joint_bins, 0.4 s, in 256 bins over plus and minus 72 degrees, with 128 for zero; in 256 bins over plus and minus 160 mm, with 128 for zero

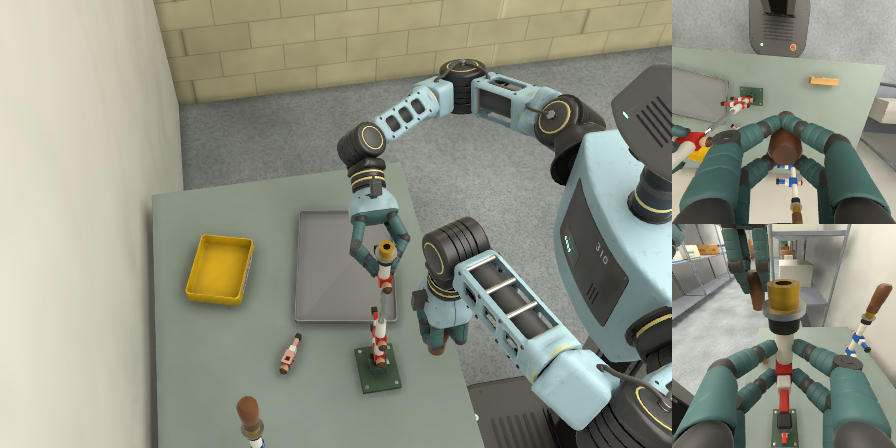R joints 43 62 -41 114 129 -58 31, 430 -84 359, 0 94 -34, 100 0 0, 11, tips 18 -13 130, 19 15 131, -19 14 131, -19 -14 131. L joints 133 31 -108 111 -54 83 166, 379 72 395, 0 0 -100, -7 100 0, 0, tips 21 3 127, 19 -8 130, -19 -5 128, -19 6 129. Torso joints 721. Base. Camera 615 596 1403, -9 -60 -80, -99 17 -1

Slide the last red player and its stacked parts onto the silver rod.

126 128 127 128 127 129 126 1 128 128 128 128 128 128 128 128 128 128 128 128 128 128 128 128 128 128 128 0 128 128 128 128 128 128 128 128 128 128 128 128 128 128 128 128
